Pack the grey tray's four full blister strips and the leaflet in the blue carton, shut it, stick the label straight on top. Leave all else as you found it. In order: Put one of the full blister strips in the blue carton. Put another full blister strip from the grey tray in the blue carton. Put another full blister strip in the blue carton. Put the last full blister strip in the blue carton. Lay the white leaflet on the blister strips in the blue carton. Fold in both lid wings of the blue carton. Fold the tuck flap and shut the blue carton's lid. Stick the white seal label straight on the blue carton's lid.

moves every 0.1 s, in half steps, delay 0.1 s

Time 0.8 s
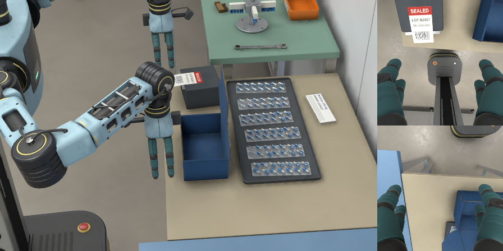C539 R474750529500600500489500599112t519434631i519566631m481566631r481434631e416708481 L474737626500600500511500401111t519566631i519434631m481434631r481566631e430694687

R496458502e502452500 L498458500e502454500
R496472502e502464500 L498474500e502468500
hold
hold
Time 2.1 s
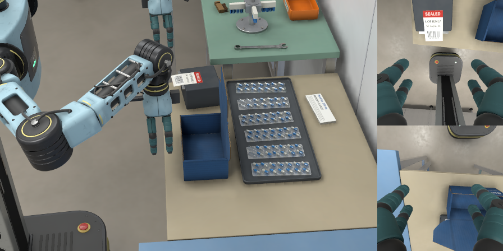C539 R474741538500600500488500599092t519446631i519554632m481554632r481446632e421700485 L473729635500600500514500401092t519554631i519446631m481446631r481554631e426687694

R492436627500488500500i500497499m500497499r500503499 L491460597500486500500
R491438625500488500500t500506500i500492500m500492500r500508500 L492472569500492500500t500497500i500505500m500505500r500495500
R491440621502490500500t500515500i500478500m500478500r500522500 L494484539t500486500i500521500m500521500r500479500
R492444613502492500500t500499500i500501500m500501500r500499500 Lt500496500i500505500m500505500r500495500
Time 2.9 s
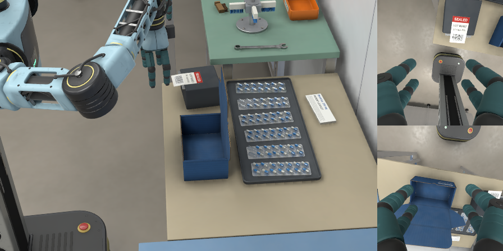C539 R471721577500600499477501597081t519451632i519548632m481548632r481452632e441686511 L472721654500600500522500403080t519549631i519453632m481453632r481547632e418686705

L498498498
R498500498
hold
hold
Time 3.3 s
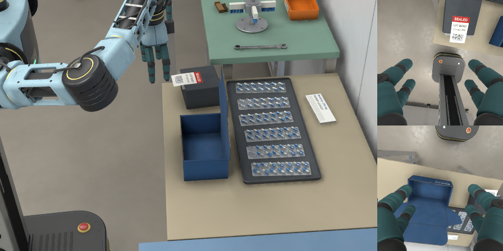C539 R471721578500600500477500597083t519451631i519550631m481550631r481450631e441685511 L472721654500600500522500403083t519550631i519451631m481451631r481549631e418686705

hold
R496498500
R496498498 L496498498
hold
hold
L496498500
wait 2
B502500499
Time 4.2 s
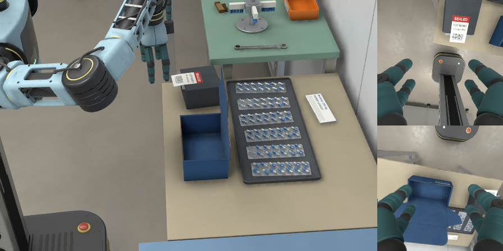C539 R471721578500600500477500597083t519451631i519550631m481550631r481450631e441685511 L471721654500600500522500403083t519550631i519451631m481451631r481550631e417686705

B507498497
B515496495
B524494492
B532492489
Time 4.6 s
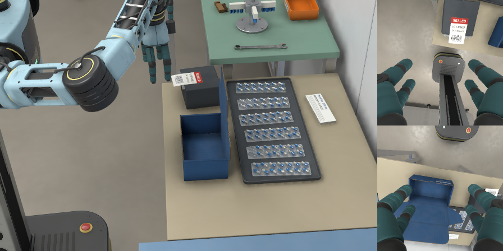C539 R474720577500600500478500598083t519451631i519550631m481550631r481450631e446685509 L475720653500600500522499402083t519550631i519451631m481451631r481550631e425686703

B539490486
B545488484
R496498498 B550487483
B553486482
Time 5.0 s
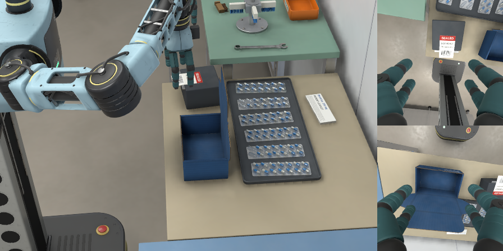C539 R491721569500600500482500598083t519451631i519550631m481550631r481450631e460685502 L496721645500600500517500402083t519550631i519451631m481451631r481550631e448686697

B555486481
B556485480
B556485480
B555486481
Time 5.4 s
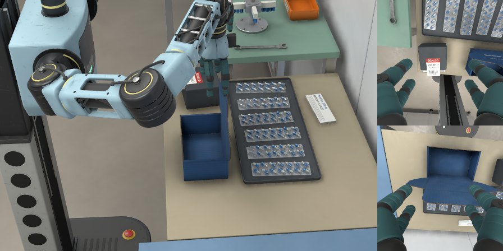C539 R513721558500600500488500599083t519451631i519550631m481550631r481450631e478685493 L522721633500600500512500401083t519550631i519451631m481451631r481550631e478686688

B552487482
B548488483
B543489485
B537490487
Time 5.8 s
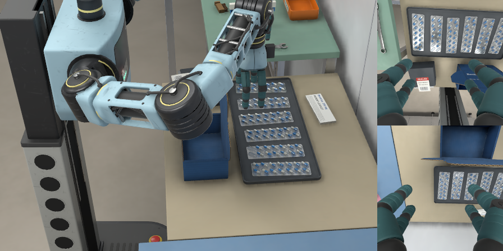C539 R533721546500600500493500600083t519451631i519550631m481550631r481450631e494685483 L546721621500600500507500400083t519550631i519451631m481451631r481550631e503686679

B530492489
B523494492
B514497495
B506499498
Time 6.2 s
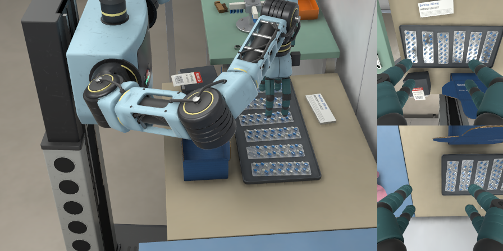C539 R544721539500600500496500600083t519451631i519550631m481550631r481450631e501685478 L558721614500600500504500400083t519550631i519451631m481451631r481550631e515686674

hold
hold
hold
hold
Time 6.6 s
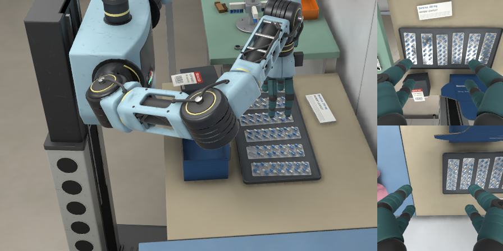C539 R543720539500600500496500600083t519451631i519550631m481550631r481450631e502685479 L558720614500600500503500400083t519550631i519451631m481451631r481550631e515686674

hold
hold
hold
hold
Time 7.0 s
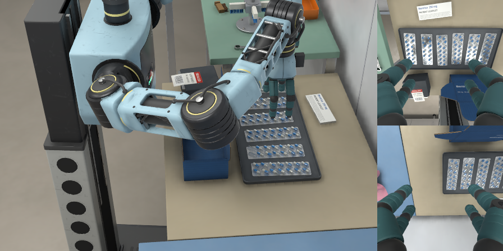C539 R544721539500600500496500600083t519451631i519550631m481550631r481450631e502685479 L559721614500600500503500400083t519550631i519451631m481451631r481550631e516686674

L498514498t500487500i500511500m500511500r500489500
L498534498
L498568496t500488500i500511500m500511500r500489500
L495596494500498500500i500504500m500504500r500496500
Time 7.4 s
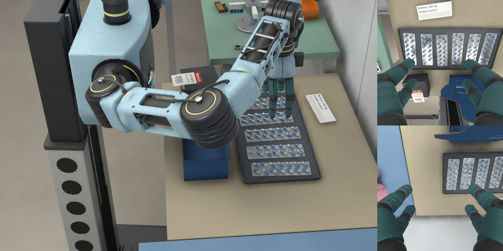C539 R544721539500600500496500600083t519451631i519550631m481550631r481450631e502685479 L559723613500600500504500400068t519541631i519457632m481457632r481543631e516687674

L495618494t500497500i500504500m500504500r500496500
L495630492500496500500
L495634492t500495499i500508499m500508499r500492499
L495634492500496498500t500498500i500502500m500502500r500498500
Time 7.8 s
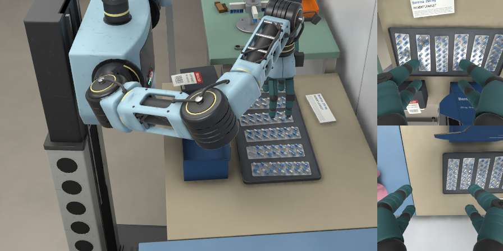C539 R544721539500600500496500600083t519451631i519550631m481550631r481450631e502685479 L559744612499600500505500400056t519535631i519463631m481463631r481537631e517697676

L495630494500496498500t500495500i500507499m500507499r500493499e504546500
L495622494t500502501i500499500m500499500r500501500e504542496
L496596496e504530496
L496568498
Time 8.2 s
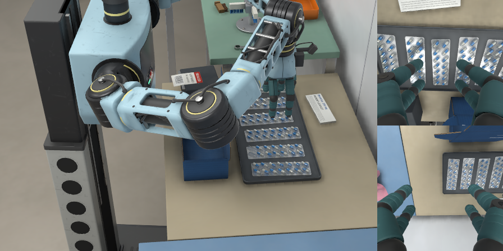C539 R544721539500600500496500600083t519451631i519550631m481550631r481450631e502685479 L558767611499600500507500400049t519533631i519467631m481467631r481533631e517704675

L496536498
hold
L498504500
hold
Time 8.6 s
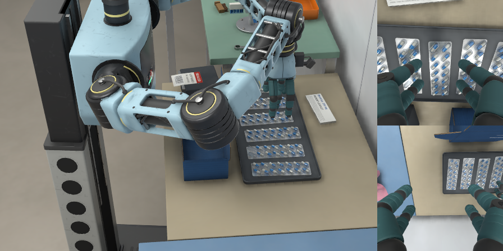C539 R544721539500600500496500600083t519451631i519550631m481550631r481450631e502686479 L558773611500600500507500400053t519535631i519465631m481465631r481535631e518706675

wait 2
L498498500
Rt500511500i500489500m500489500r500511500 L498504500
L498518500500498500500
Rt500511500i500489500m500489500r500511500 L500538500
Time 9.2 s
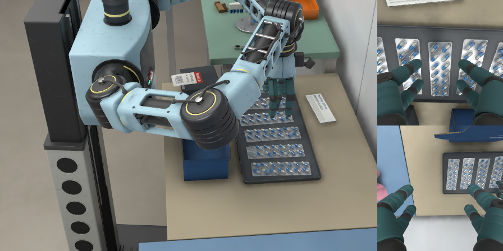C539 R544721539500600500496500600069t519458632i519543631m481543631r481457631e502686479 L558774611500600500507500400053t519535631i519465631m481465631r481535631e518706675

Rt500500499i500499500m500499500r500501500 L500558500
Rt500505499i500493499m500493499r500507499 L500566498498500500500
Rt500501500i500499500m500499500r500501500 L500560500
Rt500505499i500493499m500493499r500507499 L498546500
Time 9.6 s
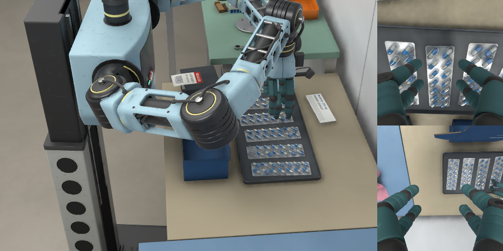C539 R544721539500600500496500600058t519463631i519537631m481537631r481463631e502686479 L559785611499600500508500400053t519535631i519465631m481465631r481535631e518711673

Rt500502500i500498500m500498500r500502500 L498530500
Rt500504500i500494500m500494500r500506500 L498516500
Rt500500501i500500501m500500501r500500501
Ri500501500m500501500r500499500 Lt500488500i500512500m500512500r500488500
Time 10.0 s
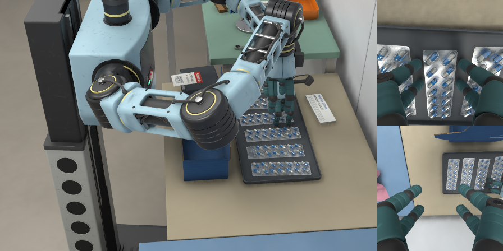C539 R544721539500600500496500600051t519466631i519533631m481533631r481467631e502686479 L559789611500600499508500400053t519535631i519465631m481465631r481535631e518712673

Rt500499500i500502500m500502500r500498500 Lt500497500i500505500m500505500r500495500
Lt500494499i500510499m500510499r500491499
L498504500t500495498i500509498m500509498r500492498
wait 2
L498500498
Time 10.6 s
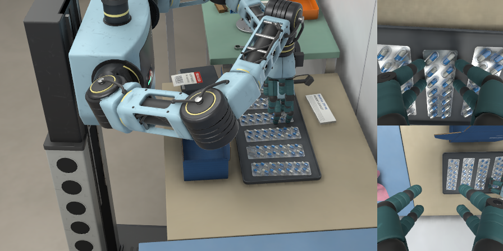C539 R544721539500600500496500600054t519465631i519535631m481535631r481465631e502686479 L559789611500600500508500400043t519529631i519470631m481470631r481529631e518712673

L498492498
L498474500
L498448504
L495418509
L491392515
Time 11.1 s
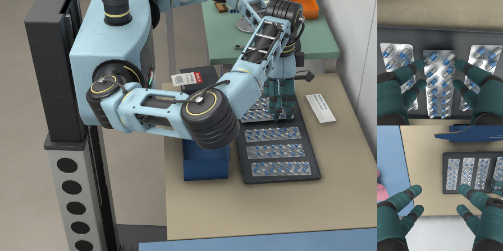C539 R544721539500600500496500600054t519465631i519535631m481535631r481465631e502686479 L559783611500600499508499400043t519529631i519470631m481470631r481529631e518711674

L486376517
L478368520
R498504504 L465366517
R499510510 L451368513e478448524
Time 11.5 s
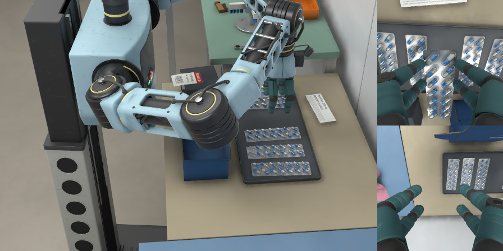C539 R544721539500600500496500600054t519465631i519535631m481535631r481465631e502686479 L556763614501600499508499400043t519529631i519470631m481470631r481529631e515704678

R499526528 L434376506502498502500e478450522
R499548550 L418386500502496502500e478454520
R501570574 L403400491502488500500e481462514
R502586588500498500500 L392412484504478500500e486460505
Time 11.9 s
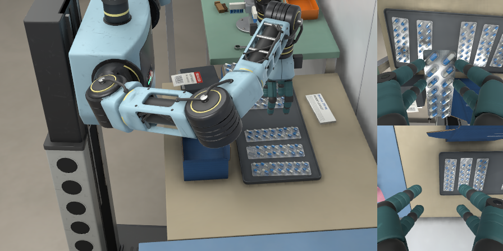C539 R544728547500600499496501600054t519465631i519535631m481535631r481465631e505687483 L543740615501600499510499401043t519529631i519470631m481470631r481529631e510694684

R503592596 L383424475506462497500
R501596600 L375436469508448497500
R499596600 L370448462510434495500
R499596600502498498500 L367462454511426493500
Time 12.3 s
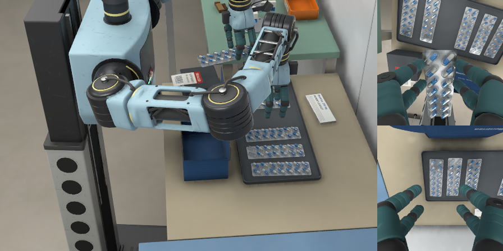C539 R545744563499600499495501600054t519465631i519535631m481535631r481465631e513693495 L523728610504600504537502407043t519529631i519470631m481470631r481529631e509686682

R499596599 L370482446511418493500e523426428
R499598599 L376502437511414493500
R499596595e520544589 L391528432511412493500
R498594589502498498500e514540583 L411554426513412493500
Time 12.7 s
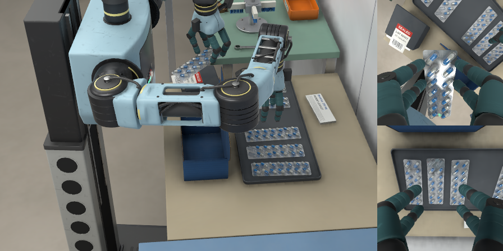C539 R545761580499600499495501600054t519465631i519535631m481535631r481465631e518701510 L502727600506599513576504435043t519529631i519470631m481470631r481529631e514673667

R496580571 L439580423511414493500
R496560549 L465600421511418491500
R499536528 L487612427509426491500
R499518512 L504614433507436491500
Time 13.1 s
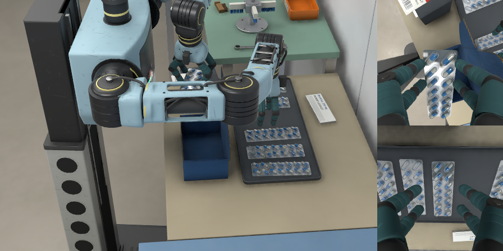C539 R544773591499600499494501600054t519465631i519535631m481535631r481465631e519706520 L495743587502597523598503479043t519529631i519470631m481470631r481529631e518669643

L511602449503450494500
L513578465502464496500
L510548479500478496500
L505524489500490498500
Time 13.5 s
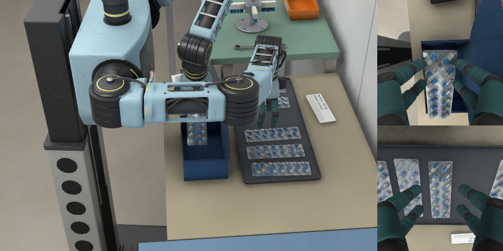C539 R545774591500600499494501600054t519465631i519535631m481535631r481465631e519706520 L497757580498596526600501503043t519529631i519470631m481470631r481529631e521673632

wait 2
L498500500
hold
R498506500 L498506500
R498518500 L498514500
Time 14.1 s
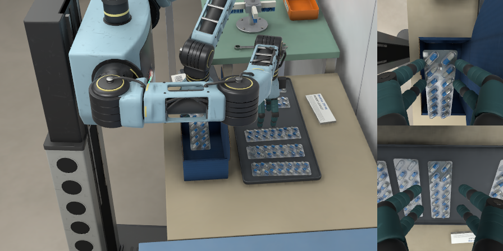C539 R545773591500600500494500600054t519465631i519535631m481535631r481465631e519707520 L497758580499597526600500504043t519529631i519470631m481470631r481529631e521674631

R498538500 L500534502
R496558500 L500554502
R496566500 L502572502
R496562500502500500500 L502582502
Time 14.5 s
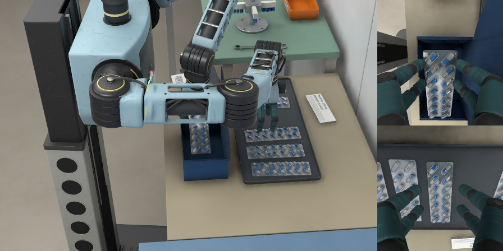C539 R544781591500600499494501600054t519465631i519535631m481535631r481465631e518711521 L498765580498596526600500504043t519529631i519470631m481470631r481529631e523677628

R498548498 L502578502
R498532498 L500568502
R498516500 L500550500498502498500
R498506500 L500532500
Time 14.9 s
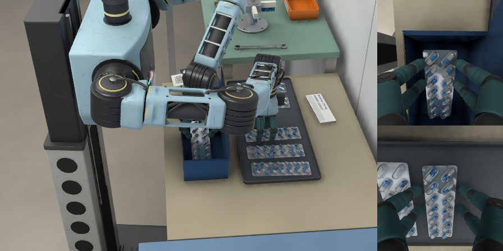C539 R544789591500600500494500600054t519465631i519535631m481535631r481465631e518715522 L498778580498596526600501504043t519529631i519470631m481470631r481529631e524684624

Rt500512500i500488500m500488500r500512500 L500516500t500498500i500504499m500504499r500496499
Lt500501500i500501500m500499500r500499500
Lt500502500i500498500m500498500r500502500
Rt500501499i500496499m500496499r500503499 L500500500t500502500i500497500m500498500r500503500
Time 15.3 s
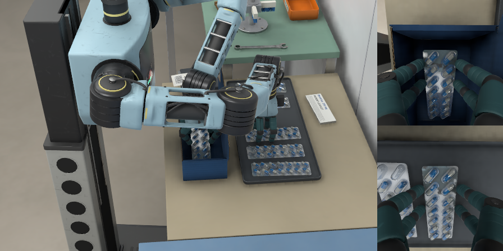C539 R544789591500600500494500600043t519471631i519531632m481530631r481470631e518715522 L499781580499597526600500504044t519530631i519470631m481470631r481530631e524685623

Rt500503499i500492498m500492498r500506499 Li500498500r500502500
Lt500501500r500502500
Rt500504499m500493498r500507499 Lt500501500m500499500
hold
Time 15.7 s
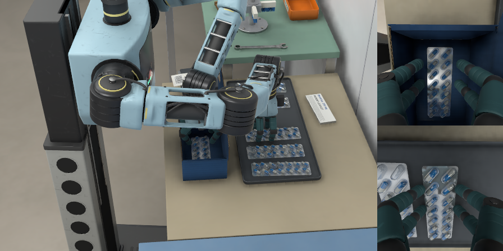C539 R544789591500600500494500600043t519470631i519530631m481529631r481470631e518715522 L499781580499597526600500504048t519532631i519468631m481468631r481532631e524685624

R498500500 L498496500
R498492500 L498490500
R500474496 L496472500
R501448490e505466486 L494448501
R502420478500498500500e506454473 L486422505
